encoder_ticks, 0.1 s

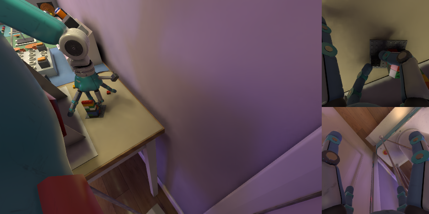R joints 11 39 -86 97 -164 60 172, 122 -222 671, -1 0 -100, 0 100 0, 126, tips 0 -73 123, 72 0 123, 0 72 123, -72 0 123. L joints -5 80 -41 106 66 -54 126, 211 507 827, -8 -1 -100, 18 -98 0, 20, tips 0 17 123, 90 0 113, 0 -17 123, -93 0 111. Torso joints 590. Base. Head 47 45. Camera 131 60 1187, 48 52 -71, 73 -68 0
2177,2489,1070,3156,182,2731,4004,126,0,-73,123,72,0,123,0,72,123,-72,0,123,1995,2959,1576,3251,2798,1432,3483,20,0,17,123,90,0,113,0,-17,123,-93,0,111,590,0,0,2048,2582,2559

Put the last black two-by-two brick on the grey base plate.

2177,2489,1070,3156,182,2731,4004,126,0,-73,123,72,0,123,0,72,123,-72,0,123,1996,2948,1573,3236,2795,1434,3481,17,0,16,122,94,0,110,0,-14,122,-92,0,111,590,0,0,2048,2582,2559
